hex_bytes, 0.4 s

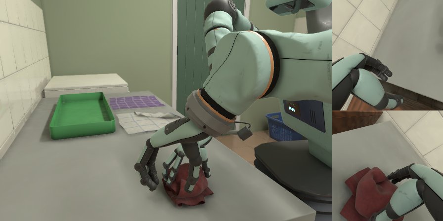R 52 309 508, -2 100 0, -95 -2 -30, 81, tips 13 -10 103, 18 89 104, 3 89 105. L 7 204 319, 0 100 1, 96 0 -28, 40, tips 13 -13 104, 18 -66 106, 4 -66 105. Base. Camera 346, 0 28 96, 100 0 0

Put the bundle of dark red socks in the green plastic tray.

7FD7F89508008008000008008008008008008008008008008018057FE800800800817800800800800800800800800800800800800
